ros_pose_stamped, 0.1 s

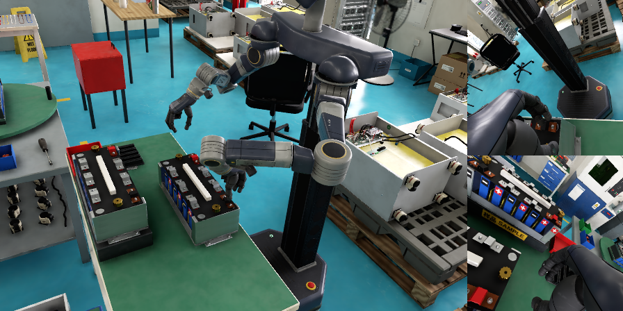R 426 -223 225, 1 2 -100, 99 -10 1, 33, tips 15 23 124, 24 70 125, 7 71 125, -10 40 66, -21 40 59. L 418 222 226, 1 0 -100, 82 57 1, 33, tips 15 -23 124, 24 -71 125, 6 -71 125, -10 -40 66, -21 -39 60. Base. Camera 869 1010 962, -41 -73 -55, -89 46 6
right_pose: {position: {x: 0.4264, y: -0.2229, z: 0.2250}, orientation: {x: -0.742, y: -0.670, z: -0.008, w: 0.004}}
right_gripper: {position: 0.0327}
right_thumb: {thumb_x: 0.0150, thumb_y: 0.0228, thumb_z: 0.1241}
right_index: {index_x: 0.0236, index_y: 0.0704, index_z: 0.1252}
right_middle: {middle_x: 0.0065, middle_y: 0.0706, middle_z: 0.1255}
right_ring: {ring_x: -0.0098, ring_y: 0.0403, ring_z: 0.0656}
right_little: {little_x: -0.0211, little_y: 0.0396, little_z: 0.0590}
left_pose: {position: {x: 0.4176, y: 0.2224, z: 0.2261}, orientation: {x: 0.465, y: 0.885, z: 0.003, w: 0.004}}
left_gripper: {position: 0.0331}
left_thumb: {thumb_x: 0.0152, thumb_y: -0.0229, thumb_z: 0.1240}
left_index: {index_x: 0.0237, index_y: -0.0710, index_z: 0.1250}
left_middle: {middle_x: 0.0062, middle_y: -0.0709, middle_z: 0.1249}
left_ring: {ring_x: -0.0098, ring_y: -0.0401, ring_z: 0.0660}
left_little: {little_x: -0.0210, little_y: -0.0394, little_z: 0.0595}
base: {forward: 0.0000, left: 0.0000, turn_left: 0.000}

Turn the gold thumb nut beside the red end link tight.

right_pose: {position: {x: 0.4053, y: -0.2629, z: 0.2407}, orientation: {x: -0.742, y: -0.670, z: -0.007, w: 0.004}}
right_gripper: {position: 0.0329}
right_thumb: {thumb_x: 0.0152, thumb_y: 0.0228, thumb_z: 0.1241}
right_index: {index_x: 0.0235, index_y: 0.0703, index_z: 0.1253}
right_ring: {ring_x: -0.0099, ring_y: 0.0403, ring_z: 0.0653}
right_little: {little_x: -0.0212, little_y: 0.0387, little_z: 0.0596}
left_pose: {position: {x: 0.3953, y: 0.2626, z: 0.2407}, orientation: {x: 0.465, y: 0.885, z: 0.002, w: 0.002}}
left_gripper: {position: 0.0325}
left_thumb: {thumb_x: 0.0156, thumb_y: -0.0229, thumb_z: 0.1240}
left_index: {index_x: 0.0237, index_y: -0.0705, index_z: 0.1249}
left_middle: {middle_x: 0.0063, middle_y: -0.0710, middle_z: 0.1249}
left_ring: {ring_x: -0.0099, ring_y: -0.0402, ring_z: 0.0660}
left_little: {little_x: -0.0213, little_y: -0.0394, little_z: 0.0589}
base: {forward: 0.0000, left: -0.0001, turn_left: 0.000}
